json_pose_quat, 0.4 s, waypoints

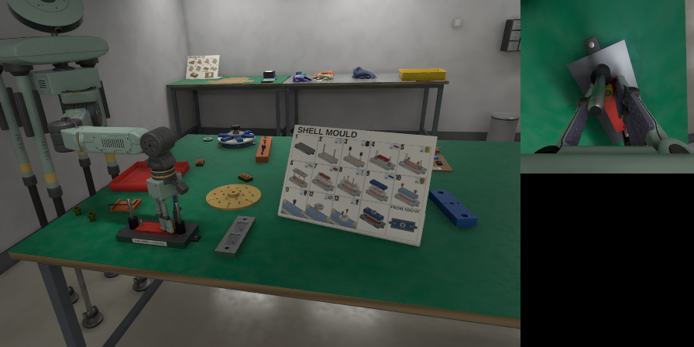R 872 -167 51, 0 0 -100, -4 -100 0, 27. Base. Camera 1593 -731 552, -53 76 -38, 83 56 -5
{"arm": {"position": [0.872, -0.167, 0.051], "rotation": [0.002, -1.000, 0.018, -0.002], "gripper": 0.027}, "base": [0.000, 0.000, 0.000]}

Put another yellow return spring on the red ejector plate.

{"arm": {"position": [0.876, -0.168, 0.104], "rotation": [-0.027, -0.996, -0.090, -0.004]}}
